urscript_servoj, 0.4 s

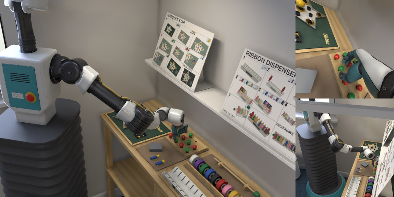R joints -17 57 82 62 -31 -3, 352 -584 55, 0 0 -100, 100 -9 0, 32, tips 15 23 124, 24 70 125, 6 71 125, -10 41 66, -21 39 60. Torso joints 447. Base. Camera -1188 -743 1160, 85 18 -49, 21 -98 1
servoj([-0.3008, 1.0028, 1.4245, 1.0778, -0.5493, -0.0610])
rq_move(170)
set_thumb([0.015, 0.023, 0.124])
set_index([0.024, 0.070, 0.125])
set_middle([0.006, 0.071, 0.125])
set_ring([-0.010, 0.041, 0.066])
set_little([-0.021, 0.039, 0.060])
set_torso([0.447])
set_base([0.000, 0.000, 0.0000])

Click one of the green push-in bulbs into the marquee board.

servoj([-0.2598, 0.9567, 1.3806, 1.0752, -0.5624, -0.1195])
rq_move(171)
set_index([0.023, 0.070, 0.125])
set_middle([0.006, 0.070, 0.125])
